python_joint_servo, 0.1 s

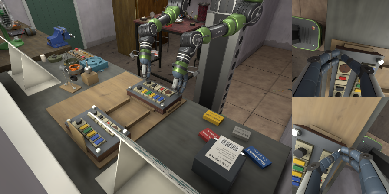R joints -11 7 78 18 -48 152, 557 -105 74, 0 0 -100, -85 -52 0, 2, tips 0 -9 145, 12 10 147, -12 10 146. L joints -16 6 79 -18 -48 -151, 554 112 73, 0 0 -100, 100 9 0, 4, tips 0 10 145, 12 -11 147, -12 -10 147. Torso joints 841. Base. Camera 1167 508 558, -57 -58 -59, -70 72 -3
right.servo_j([-0.188, 0.124, 1.360, 0.312, -0.842, 2.647])
right.gripper.move(0.002)
right.move_thumb(0.000, -0.009, 0.145)
right.move_index(0.012, 0.010, 0.147)
right.move_middle(-0.012, 0.010, 0.146)
left.servo_j([-0.278, 0.113, 1.372, -0.310, -0.845, -2.644])
left.gripper.move(0.004)
left.move_thumb(0.000, 0.010, 0.145)
left.move_index(0.012, -0.011, 0.147)
left.move_middle(-0.012, -0.010, 0.147)
torso.move(0.841)
base.move(0.000, 0.000, 0.000)

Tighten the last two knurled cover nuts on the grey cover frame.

right.servo_j([-0.133, 0.170, 1.309, 0.584, -1.050, 2.120])
right.gripper.move(0.003)
right.move_thumb(0.000, -0.010, 0.145)
right.move_middle(-0.012, 0.010, 0.147)
left.servo_j([-0.334, 0.158, 1.325, -0.581, -1.053, -2.116])
left.move_thumb(0.000, 0.011, 0.145)
left.move_middle(-0.012, -0.010, 0.146)
